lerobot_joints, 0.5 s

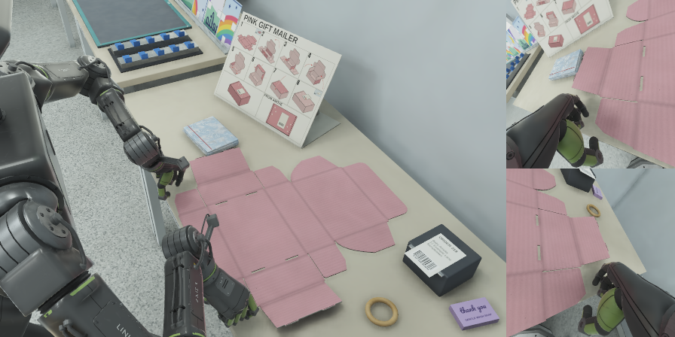R joints 31 46 -67 128 19 -106 112, 338 -205 816, -10 10 -99, 70 -71 -14, 25, tips 16 19 106, 17 75 108, 6 44 74, -10 40 66, -21 39 60. L joints 55 48 -93 127 30 -99 126, 344 199 819, -10 -10 -99, -72 -68 14, 25, tips 16 -19 106, 16 -75 108, 6 -44 74, -10 -40 66, -21 -39 59. Torso joints 455. Base. Camera 149 -746 1733, 32 68 -66, 90 -43 -1
{"right_j1.pos": 30.6, "right_j2.pos": 46.1, "right_j3.pos": -67.0, "right_j4.pos": 128.0, "right_j5.pos": 18.5, "right_j6.pos": -106.5, "right_j7.pos": 112.2, "right_grip.pos": 26, "right_thumb_x.pos": 16.4, "right_thumb_y.pos": 19.4, "right_thumb_z.pos": 106.1, "right_index_x.pos": 16.6, "right_index_y.pos": 74.7, "right_index_z.pos": 107.6, "right_middle_x.pos": 6.1, "right_middle_y.pos": 44.0, "right_middle_z.pos": 74.2, "right_ring_x.pos": -9.9, "right_ring_y.pos": 39.9, "right_ring_z.pos": 65.9, "right_little_x.pos": -21.3, "right_little_y.pos": 39.4, "right_little_z.pos": 59.6, "left_j1.pos": 54.9, "left_j2.pos": 48.0, "left_j3.pos": -93.5, "left_j4.pos": 127.3, "left_j5.pos": 29.8, "left_j6.pos": -98.9, "left_j7.pos": 126.2, "left_grip.pos": 26, "left_thumb_x.pos": 16.4, "left_thumb_y.pos": -19.1, "left_thumb_z.pos": 106.0, "left_index_x.pos": 16.5, "left_index_y.pos": -74.7, "left_index_z.pos": 107.8, "left_middle_x.pos": 6.1, "left_middle_y.pos": -43.9, "left_middle_z.pos": 74.2, "left_ring_x.pos": -9.7, "left_ring_y.pos": -40.0, "left_ring_z.pos": 66.0, "left_little_x.pos": -21.0, "left_little_y.pos": -39.4, "left_little_z.pos": 59.3, "t1.pos": 455.3, "forward.pos": 0.0, "left.pos": 0.0, "turn_left.pos": 0.0}

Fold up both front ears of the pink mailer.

{"right_j1.pos": 30.0, "right_j2.pos": 45.5, "right_j3.pos": -67.5, "right_j4.pos": 127.1, "right_j5.pos": 17.5, "right_j6.pos": -105.7, "right_j7.pos": 112.4, "right_grip.pos": 26, "right_thumb_x.pos": 16.3, "right_thumb_y.pos": 20.1, "right_thumb_z.pos": 106.2, "right_index_x.pos": 16.8, "right_index_y.pos": 73.7, "right_index_z.pos": 107.5, "right_middle_x.pos": 6.0, "right_middle_y.pos": 44.0, "right_middle_z.pos": 74.2, "right_ring_x.pos": -9.9, "right_ring_y.pos": 40.4, "right_ring_z.pos": 66.0, "right_little_x.pos": -20.8, "right_little_y.pos": 39.4, "right_little_z.pos": 59.7, "left_j1.pos": 54.0, "left_j2.pos": 47.3, "left_j3.pos": -93.8, "left_j4.pos": 126.3, "left_j5.pos": 28.8, "left_j6.pos": -98.3, "left_j7.pos": 126.6, "left_grip.pos": 26, "left_thumb_x.pos": 16.8, "left_thumb_y.pos": -19.1, "left_thumb_z.pos": 106.2, "left_index_x.pos": 16.5, "left_index_y.pos": -74.7, "left_index_z.pos": 107.7, "left_middle_x.pos": 6.1, "left_middle_y.pos": -44.0, "left_middle_z.pos": 74.1, "left_ring_x.pos": -10.5, "left_ring_y.pos": -40.1, "left_ring_z.pos": 66.4, "left_little_x.pos": -20.7, "left_little_y.pos": -39.4, "left_little_z.pos": 59.4, "t1.pos": 455.5, "forward.pos": 0.0, "left.pos": 0.0, "turn_left.pos": 0.0}
